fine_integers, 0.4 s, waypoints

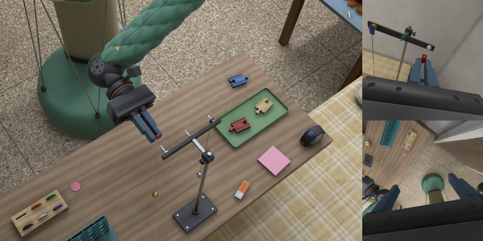R 792 64 579, 0 0 -100, 0 -100 0, 110. L 806 465 364, 70 70 -14, 71 -69 13, 9. Camera 1319 545 1312, -51 -2 -86, -13 99 5
79181,6413,57923,31391,2,-24,11000,80593,46480,36381,-18786,-9325,-17310,884

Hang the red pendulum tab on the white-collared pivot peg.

79167,6386,57916,31406,-2,-13,11000,81634,46801,36224,-17625,-7309,-17570,0
